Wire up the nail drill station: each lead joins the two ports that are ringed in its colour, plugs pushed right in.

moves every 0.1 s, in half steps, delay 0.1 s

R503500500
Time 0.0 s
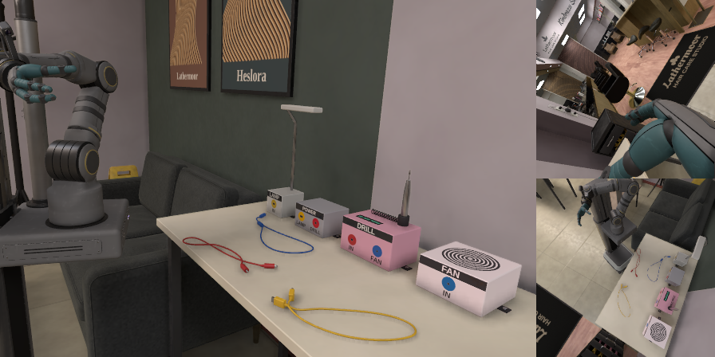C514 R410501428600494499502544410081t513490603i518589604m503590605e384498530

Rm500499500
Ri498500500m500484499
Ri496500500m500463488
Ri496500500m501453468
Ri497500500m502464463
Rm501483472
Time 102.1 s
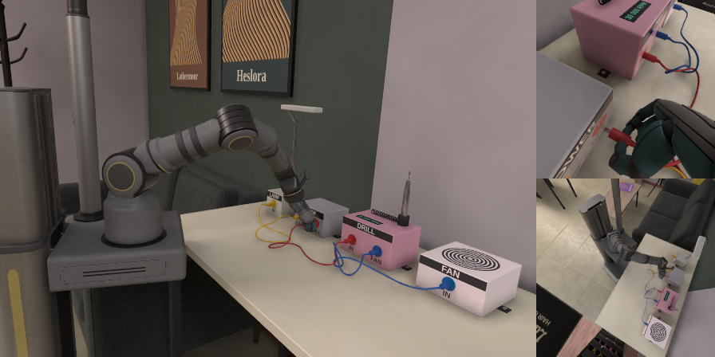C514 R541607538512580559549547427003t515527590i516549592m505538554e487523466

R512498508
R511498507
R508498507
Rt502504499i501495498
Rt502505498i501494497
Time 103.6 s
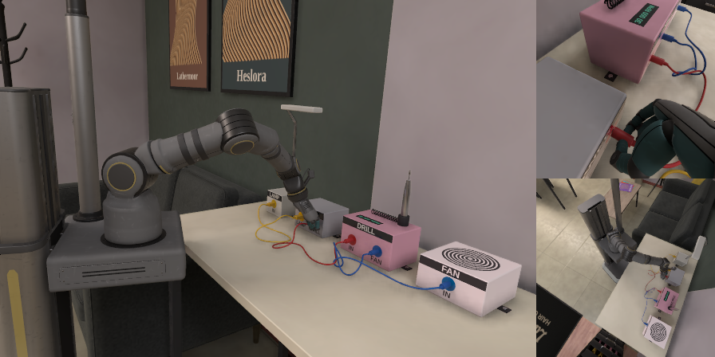C514 R544607540512580559549547427001t515530589i515549591m505538553e488526469

R514496514
R514496514t503519488
hold
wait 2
R504498505t504516491i504482489
R499500498500498500500t502507497i502491496
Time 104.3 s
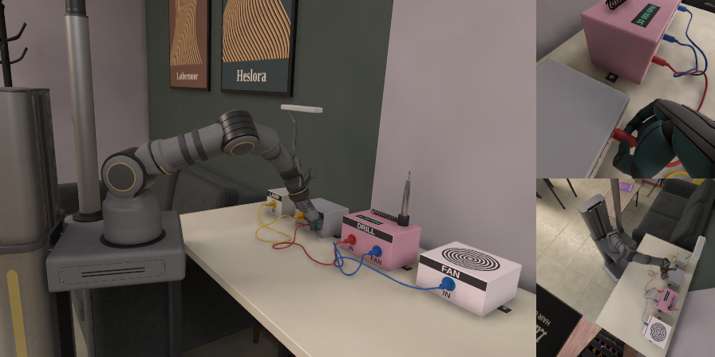C514 R545607541512580559549547426000t512531588i515549591m505538553e488526470

R499500498t500499500i500499500
Rt500499500i500501500
R500500500t500499499
Rt500498500i500501499
R499492496t499496501i499504499
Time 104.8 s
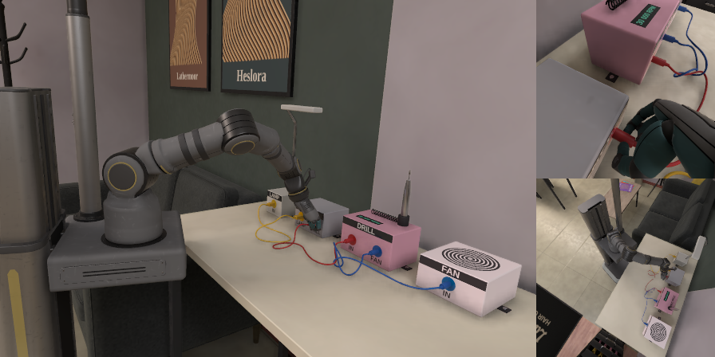C514 R544607541512580559549547427004t512528589i515552592m505538553e488525469

R498482491t500493501i499507499m500499504
R496468483t501494501i499506500m500498506
R494454477t502497501i500503501m500499507
R485444468t501494501i499506501m500500505
R473434463t499489501i499510500m500501504
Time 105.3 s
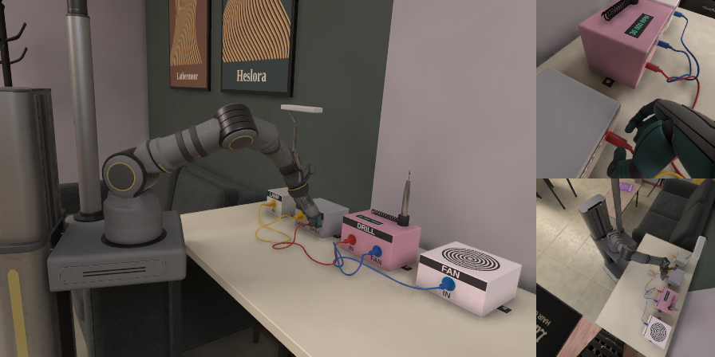C514 R543600537512580559549547427014t513521590i514559592m505536560e486521465

R458424460t500488502i499513502
R446416458t500490502
R444408458t500494502
R445408460e439440452
R455420469
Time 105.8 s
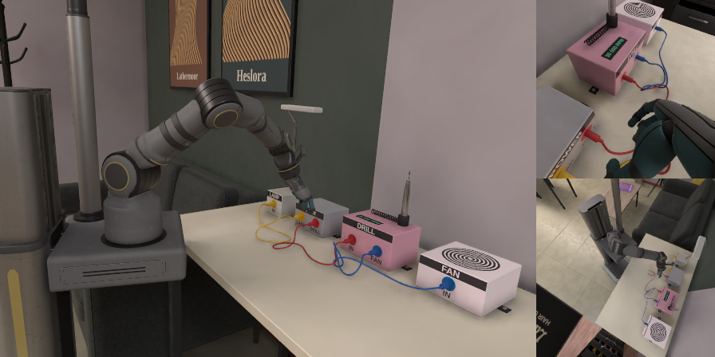C514 R534583529512579559549547427035t513507593i513572594m505537562e475507456

R467440478
R483466488
R492484493
hold
hold
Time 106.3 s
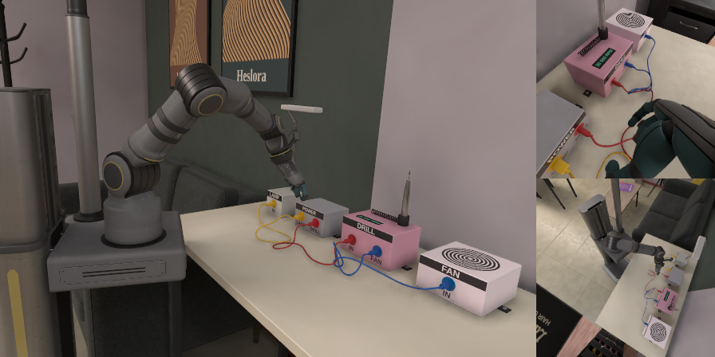C514 R529575526512580559549547427035t513507593i513572594m505537562e470503452

hold
hold
hold
hold
hold
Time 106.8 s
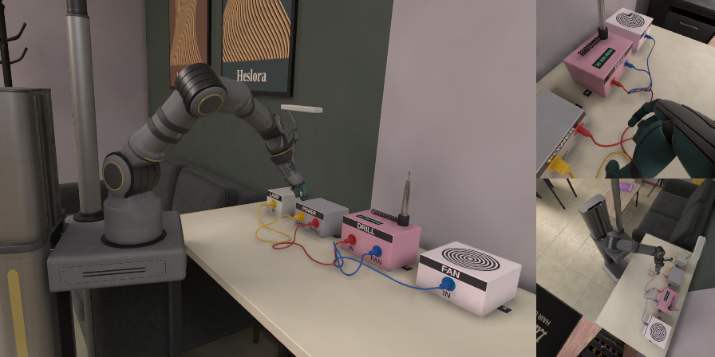C514 R529575526512580559549547427035t513507593i513572594m505537562e470503452

hold
hold
hold
hold
hold
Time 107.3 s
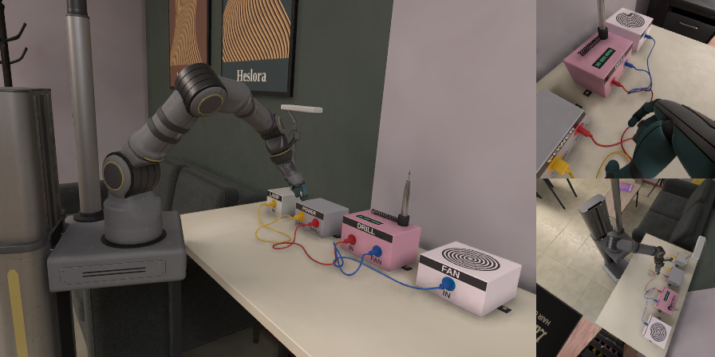C514 R529575526512580559549547427035t513507593i513572594m505537562e470503452

done
